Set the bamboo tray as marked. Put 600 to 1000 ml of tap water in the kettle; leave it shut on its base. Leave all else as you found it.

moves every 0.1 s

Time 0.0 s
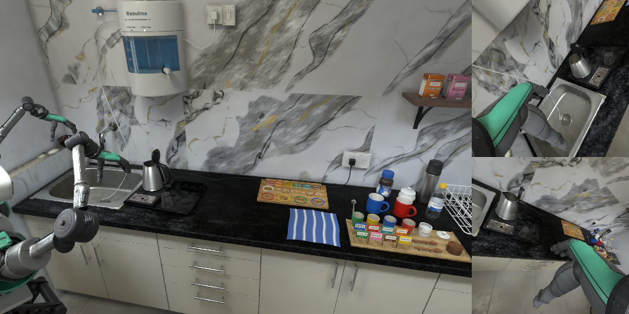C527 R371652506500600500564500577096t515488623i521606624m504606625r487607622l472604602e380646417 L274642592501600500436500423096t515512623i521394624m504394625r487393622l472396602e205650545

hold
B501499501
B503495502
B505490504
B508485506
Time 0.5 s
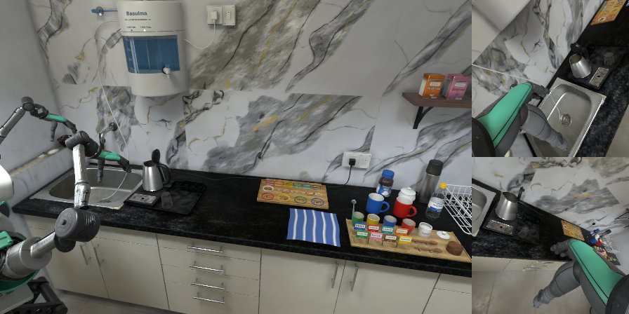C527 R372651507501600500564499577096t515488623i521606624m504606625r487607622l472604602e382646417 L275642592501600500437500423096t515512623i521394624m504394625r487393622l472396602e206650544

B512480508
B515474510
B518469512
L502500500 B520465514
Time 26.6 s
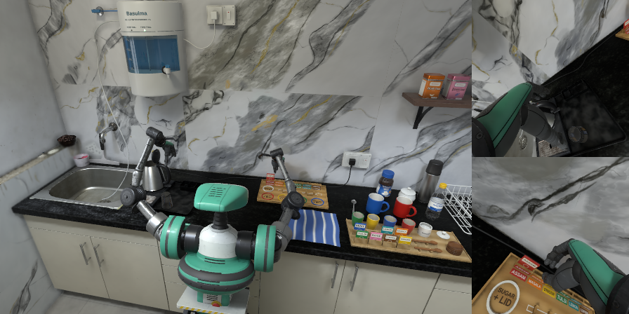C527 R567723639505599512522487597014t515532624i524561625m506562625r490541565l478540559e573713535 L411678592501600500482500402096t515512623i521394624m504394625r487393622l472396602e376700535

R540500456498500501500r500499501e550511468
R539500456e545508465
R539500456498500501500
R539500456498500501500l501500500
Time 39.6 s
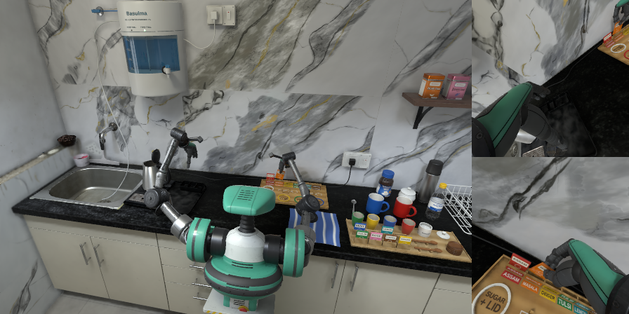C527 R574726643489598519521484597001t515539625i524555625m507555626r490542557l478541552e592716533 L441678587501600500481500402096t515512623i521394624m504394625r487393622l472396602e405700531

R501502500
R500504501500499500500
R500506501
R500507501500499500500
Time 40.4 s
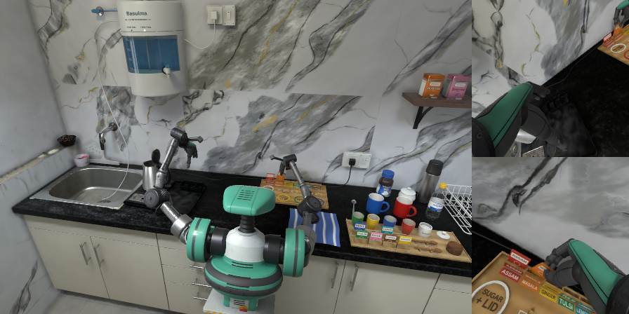C527 R576730643489598518519484597001t515539625i524555625m507555626r490542557l478541552e594718533 L442678587501600500481500402096t515512623i521394624m504394625r487393622l472396602e405700531

R494508502498501491500
R493508505499501491500
R495507506500501493500
R496508505500501494500
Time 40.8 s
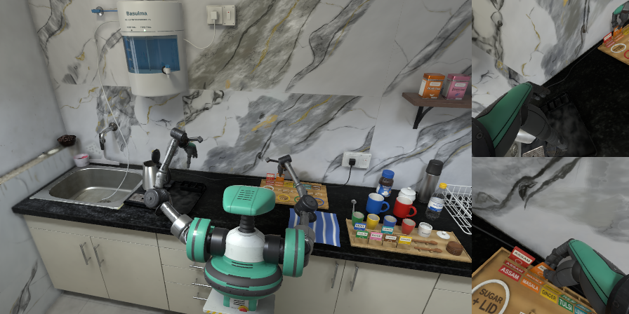C527 R574734645500599517519483597001t515539624i524555626m507555626r490542557l478541552e590717534 L441678587501600500481500402096t515512623i521394624m504394625r487393622l472396602e405700531

R497507503
R498504501500500498500
hold
hold
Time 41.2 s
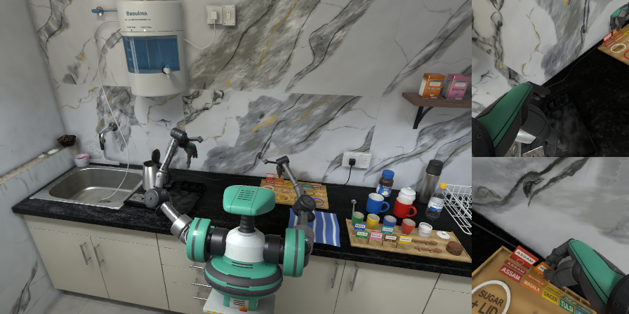C527 R573736646504598517519483597001t515539624i524555626m507555626r490542557l478541552e588717535 L441678587501600500481500402096t515512623i521394624m504394625r487393622l472396602e405700531

Rt500505499i499497499
Rt500502500i500499500m500499500
Rt500499500i500501500m500501500
Rt500499500i500501500m500501500
Rt500498500i500502500m500502500
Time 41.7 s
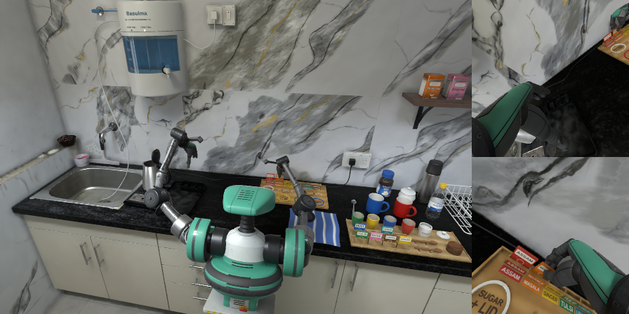C527 R573736646504599517519483597004t515538625i524557626m507556626r490542557l478541552e588718535 L441678587501600500481500402096t515512623i521394624m504394625r487393622l472396602e405700531

R500499500t500498500i500503500m500503500
Rt500495500i500505500m500506500r500499501l500500501
Rm500505499r500499502
Rr500499506l501497503
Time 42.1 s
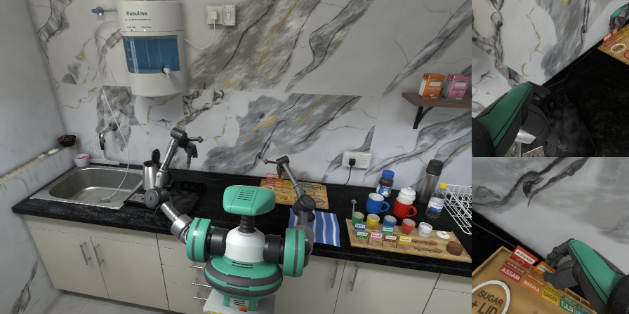C527 R573736646504598517519483597013t515533625i524561626m507562626r490541558l478541553e588717535 L441678587501600500481500402096t515512623i521394624m504394625r487393622l472396602e405700531

Rl501497504
Rm499500500
Rr500500502
R500498499m500499500r500500502l500500502
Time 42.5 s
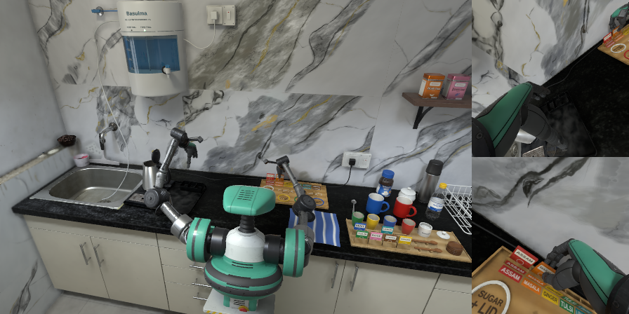C527 R573736646504598517519483597015t515532625i524562626m506562625r490541563l479538557e588717535 L441678587501600500481500402096t515512623i521394624m504394625r487393622l472396602e405700531

R500489500
R501479499r500500502
R506471493l500501501
R514471484
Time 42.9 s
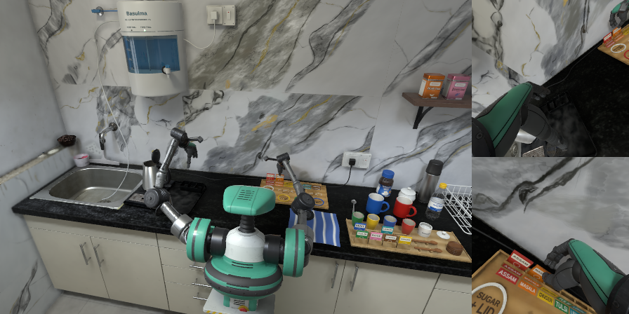C527 R574729645504598517519483597014t515532625i524562626m507562625r490541566l479538558e587714535 L441678588501600500481500402096t515512623i521394624m504394625r487393622l472396602e405700531

R526480472499500500500l500501501
R534491462
R540499455498501501500e558513472
R540500454498501501500
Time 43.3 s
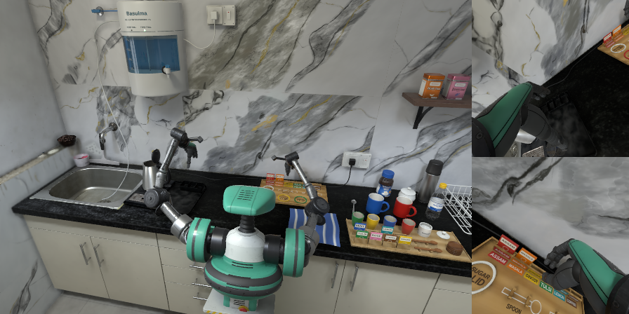C527 R586724632504599516519483597014t515532625i524562626m507562625r490541566l478539559e605717527 L442678588501600500481500402096t515512623i521394624m504394625r487393622l472396602e405700531

R540500454497500501500
R539501454
R540501454497500501500
R540501454
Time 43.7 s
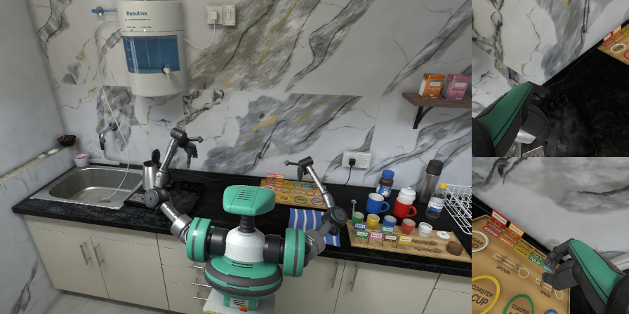C527 R601724613503599514520486597014t515532625i524562626m507562625r490541566l478539559e622721513 L441678587501600500481500402096t515512623i521394624m504394625r487393622l472396602e405700531

R540500455498500500500
R540500455498500500500e527503459
R540500454497500501500e524501457
R540500454e521501455
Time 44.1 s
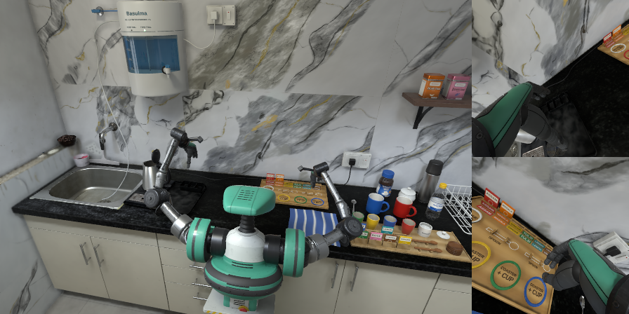C527 R617724595503599512520488597014t515532625i524562626m507562625r490541566l478539559e633723496 L441678587501600500481500402096t515512623i521394624m504394625r487393622l472396602e405700531

R540500454498500501500e517501455
R540499455498500500500e514499454
R540499455498501500500
R540500455498501500500
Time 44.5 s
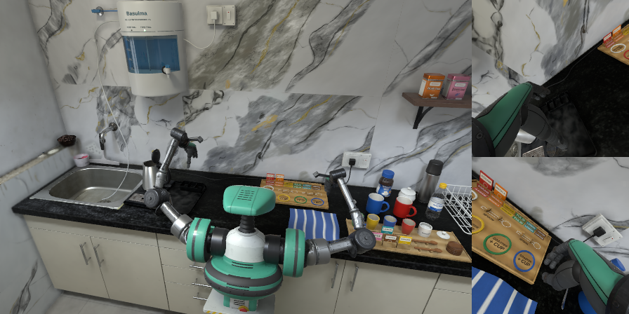C527 R633724577503599510520490597014t515532625i524562626m507562625r490541566l478539559e639723478 L441678587501600500481500402096t515512623i521394624m504394625r487393622l472396602e405700531

R539499455498500501500
R540500455498500501500
R540499455498500501500
R540500455498500500500
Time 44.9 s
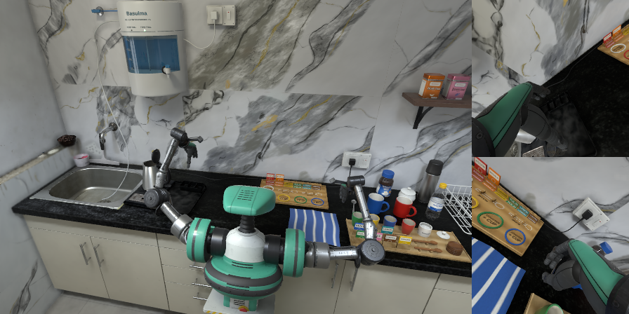C527 R649724559502600508521492598014t515532625i524562626m507562625r490541566l478539559e640722460 L442678587501600500481500402096t515512623i521394624m504394625r487393622l472396602e405700531

R539499455498500500500
R539499455498501500500
R539499455498501501500
R540500455498500500500
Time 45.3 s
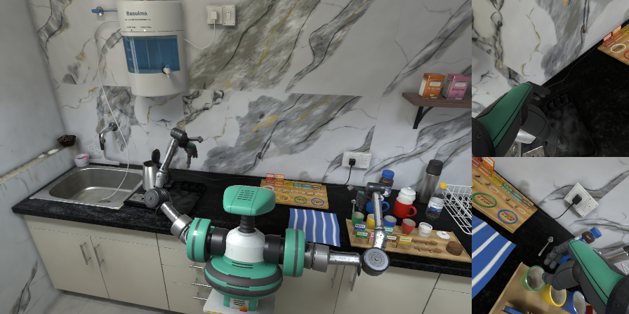C527 R664724541501600506521494598014t515532625i524562626m507562625r490541566l478539559e637720446 L441678587501600500481500402096t515512623i521394624m504394625r487393622l472396602e405700531

R540500455498500500500
R539500455498500500500e495500485
R539500455e496501488
R539500455498501500500e498501493
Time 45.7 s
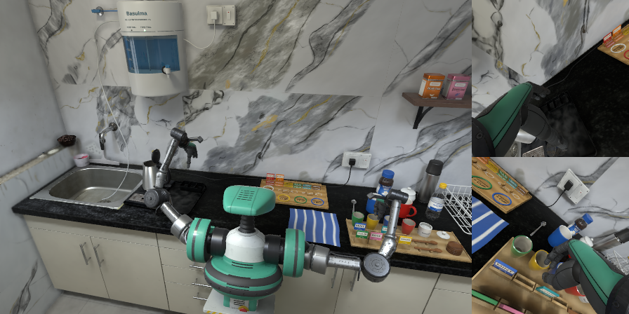C527 R680724523501600504521496598014t515532625i524562626m507562625r490541566l478539559e635719439 L441678587501600500481500402096t515512623i521394624m504394625r487393622l472396602e405700531

R539500455
R539500455498500500500
R537502458498500500500
R532504465
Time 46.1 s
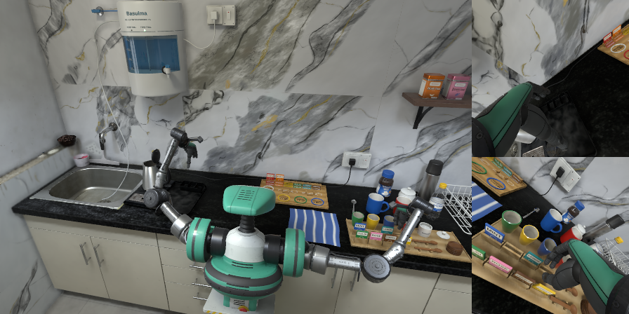C527 R696725505500600502522498598014t515532625i524562626m507562625r490541566l478539559e635719439 L442678587501600500481500402096t515512623i521394624m504394625r487393622l472396602e405700531

R521509477
R510513488499500500500
R503510496
R500504499
